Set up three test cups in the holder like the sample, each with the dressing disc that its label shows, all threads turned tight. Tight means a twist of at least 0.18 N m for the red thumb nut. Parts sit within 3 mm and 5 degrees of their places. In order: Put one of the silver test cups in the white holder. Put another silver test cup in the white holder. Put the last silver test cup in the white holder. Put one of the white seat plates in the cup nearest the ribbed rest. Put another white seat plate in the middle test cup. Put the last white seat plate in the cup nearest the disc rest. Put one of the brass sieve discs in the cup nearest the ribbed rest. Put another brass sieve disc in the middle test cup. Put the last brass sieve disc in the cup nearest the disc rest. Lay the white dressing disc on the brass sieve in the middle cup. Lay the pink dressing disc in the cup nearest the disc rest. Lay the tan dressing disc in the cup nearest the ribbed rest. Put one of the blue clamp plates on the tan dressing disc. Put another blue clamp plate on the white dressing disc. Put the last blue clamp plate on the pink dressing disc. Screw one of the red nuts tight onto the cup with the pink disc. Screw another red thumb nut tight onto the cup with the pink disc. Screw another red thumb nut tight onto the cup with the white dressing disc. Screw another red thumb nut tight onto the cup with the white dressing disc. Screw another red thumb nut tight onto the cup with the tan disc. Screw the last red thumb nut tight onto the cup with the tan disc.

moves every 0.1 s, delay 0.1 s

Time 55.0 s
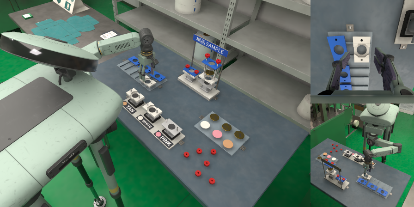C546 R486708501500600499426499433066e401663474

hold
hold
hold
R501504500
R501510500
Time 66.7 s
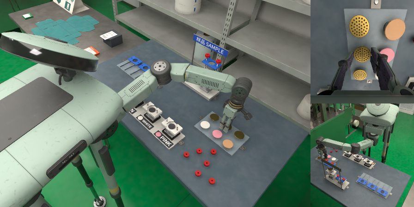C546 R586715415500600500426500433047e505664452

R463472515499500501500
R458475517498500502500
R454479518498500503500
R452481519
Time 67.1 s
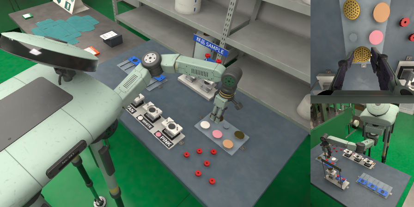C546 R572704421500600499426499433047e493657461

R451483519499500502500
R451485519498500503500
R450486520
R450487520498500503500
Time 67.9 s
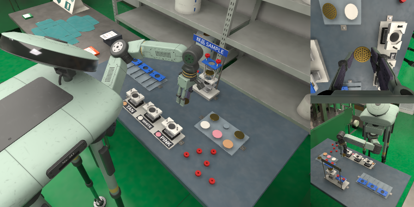C546 R531691437496600496426494433047e454653478

R449493520498500503500
R448495521e447505502
R448497520498500502500e444501496
R449499520498500503500e445501492
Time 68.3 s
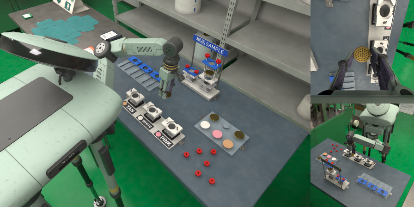C546 R509689445493600493426490433047e433656480

R449501520e444498486
R450504520499500502500e444501483
R450510519499500502500e444501478
R453516518498500502500e447500474
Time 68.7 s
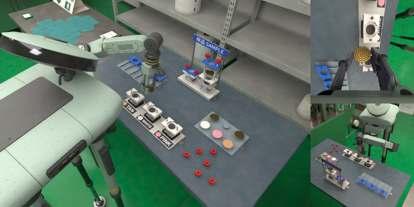C546 R488689454491599492427488433047e409656475

R464521514e458499476
R475525510499500502500e473506486
R488522505e487509496
R495516502
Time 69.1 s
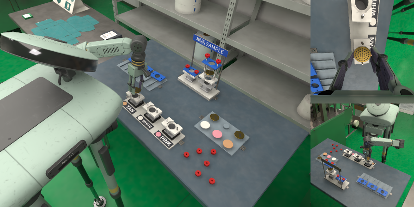C546 R472697460489599489427485433047e391658466

R499507500
hold
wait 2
R500500501
R500501501
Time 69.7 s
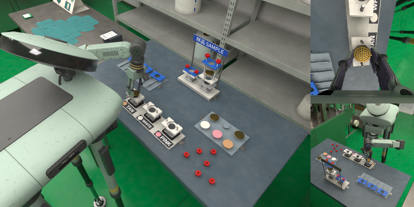C546 R470702460488599489427484433047e389660466

R500503500
R500505500
R500506500
R501505500
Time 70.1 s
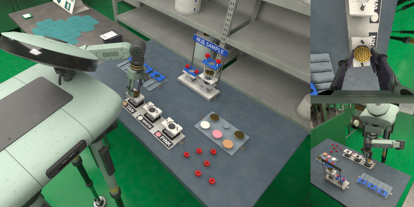C546 R470703460488599489427484434047e389661466

R501504500
R500503500
hold
R500500500500500500510
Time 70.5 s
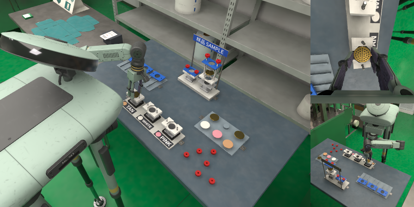C546 R471705460488599489427484433047e389661467

hold
hold
hold
hold
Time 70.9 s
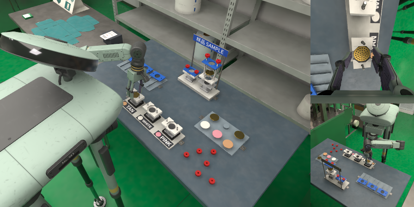C546 R471705460488599489427484433057e389662467

hold
R500494500
R502487499
R513483496501500499500
R526482493501500499503
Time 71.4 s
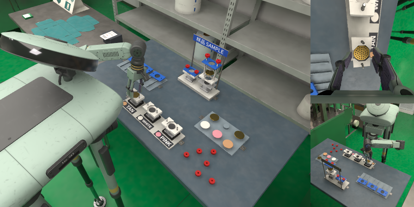C546 R471702460488599489427484433057e390660467

R539486489501500499500
R547491487501500498500
R552495486501500498500
R553498485502500498500e552490514
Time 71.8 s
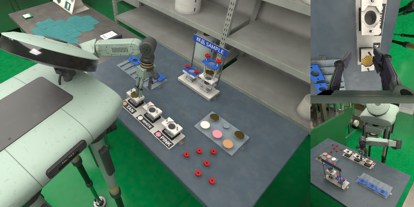C546 R486696456490599491427486433060e404653471

R554500484502500498500e556499515
R553502485502500498500
R554503485501500497500e556504509
R553504485501500497500e556510508
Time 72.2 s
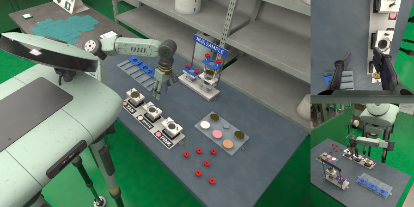C546 R508696450491599493427489433060e427649476

R552506486502500497500e553507503
R553507485
R553507485502500497500
R553508486
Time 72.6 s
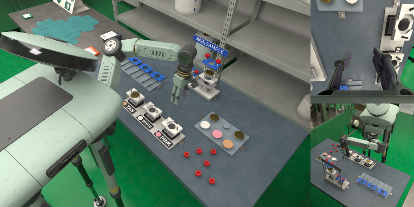C546 R531698443494600495426493433060e451651477

R552509486502500497500
R552511486502500497500
R551512486502500497500
R549514487
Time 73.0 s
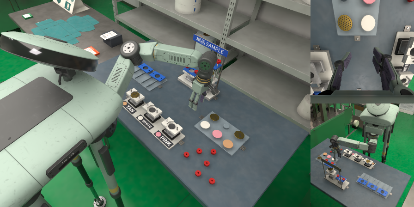C546 R553701437497600498426496433060e472652472

R543515489501500498500
R535516491502500498500
R522514495
R512512498
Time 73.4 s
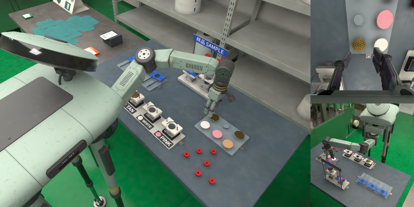C546 R572707432499600499426499433060e488656464

R505507500
R501503500500500499500
hold
hold
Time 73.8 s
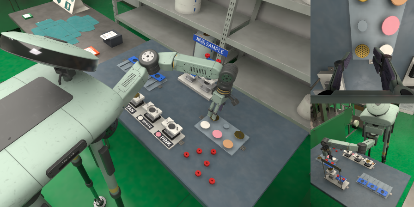C546 R575710431499600500426500433060e491657463

R500504500
R500509500
R499513501
R499515501
